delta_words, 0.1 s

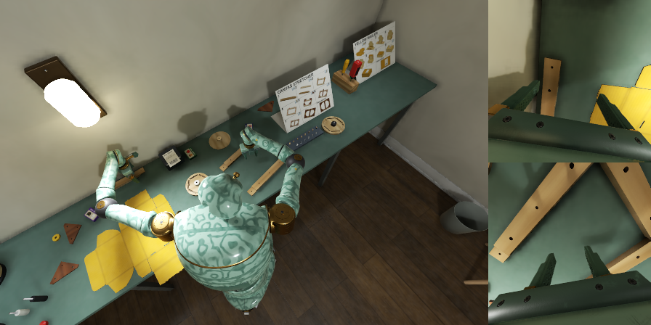R -61 1145 724, 0 100 0, 96 0 27, 55. L -776 1130 625, -3 100 6, 51 7 -86, 110. Base. Camera 1999, -8 86 51, 100 9 0

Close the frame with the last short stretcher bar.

R right 0 L left 21 down 30 away 3 tipaway 1 ccw 2 B500500500
